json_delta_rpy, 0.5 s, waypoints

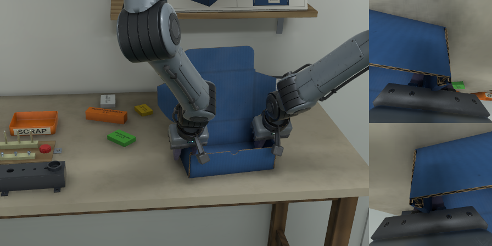R 201 -111 25, 52 0 -85, -1 100 0, 13. L 195 113 24, 51 1 -86, -3 100 -1, 30. Base. Camera -969 351 746, 87 -18 -47, -19 -98 2

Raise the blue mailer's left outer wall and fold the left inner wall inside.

{"right": {"position": {"x": -3.2, "y": 0.8, "z": -12.5}, "rotation": {"roll": 0.3, "pitch": -1.4, "yaw": 0.6}, "grip": 0.38}, "left": {"position": {"x": -2.3, "y": 0.7, "z": -11.4}, "rotation": {"roll": 0.2, "pitch": -2.2, "yaw": -0.1}, "grip": 0.38}, "base": {"forward": -0.1, "left": 0.1, "turn_left": 0.0}}
